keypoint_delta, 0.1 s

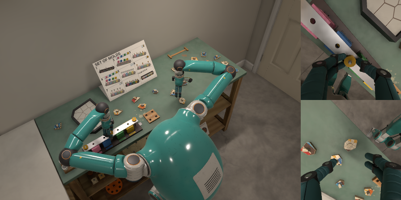R 105 1245 1116, 1 100 0, -19 0 -98, 67, tips 0 -43 145, 12 42 147, -12 42 147. L -337 1261 821, -1 100 0, 19 0 98, 23, tips 0 20 146, 12 -19 147, -12 -20 147. Base. Camera 1354, -6 76 64, 100 7 0

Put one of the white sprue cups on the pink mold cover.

R500500500501500505499500496t500500500i500500500m500500500 L500500501497500481504500518t500478490i500519492m500520492 B500500500
